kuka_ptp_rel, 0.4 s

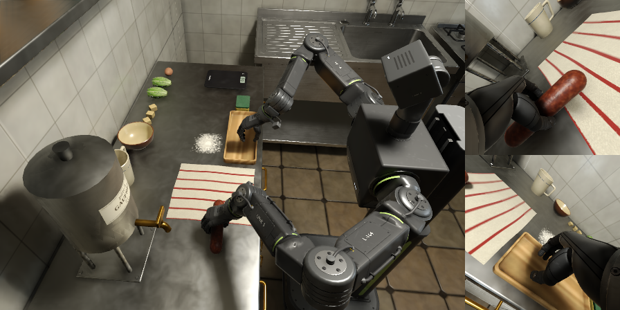R joints 121 55 -121 131 -118 67 -97, 470 -177 987, 0 0 -100, 100 0 0, 30, tips 13 18 105, 18 61 105, 3 61 105, -10 61 102, -23 63 92. L joints 105 47 -116 112 56 -60 78, 550 172 930, 0 0 -100, -100 0 0, 32, tips 13 -16 104, 17 -61 105, 3 -61 105, -11 -62 102, -23 -60 92. Torso joints 684. Base. Camera 465 654 1759, 6 -69 -72, -100 -10 1

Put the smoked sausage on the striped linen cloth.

R: PTP_REL {A1 -0.03, A2 -0.06, A3 0.01, A4 -0.11, A5 0.05, A6 -0.04, A7 -0.05}
R: GRIP(30.6)
L: PTP_REL {A1 -0.30, A2 -14.40, A3 3.72, A4 -7.37, A5 4.22, A6 -3.62, A7 4.11}
L: GRIP(16.8)
